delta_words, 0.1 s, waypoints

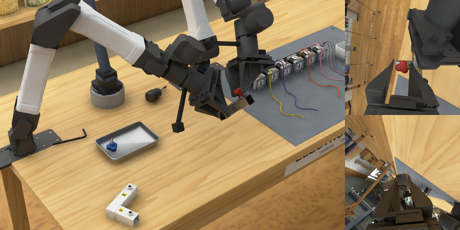R 145 887 1192, 81 58 10, -55 71 44, 25. L 182 832 1221, 9 67 -74, -45 69 57, 40. Camera 986, 1 60 80, 100 -2 0

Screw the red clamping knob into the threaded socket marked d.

R right 0 tipleft 1 close 9 L right 1 away 1 tipaway 5 cw 7 tipright 4 close 14
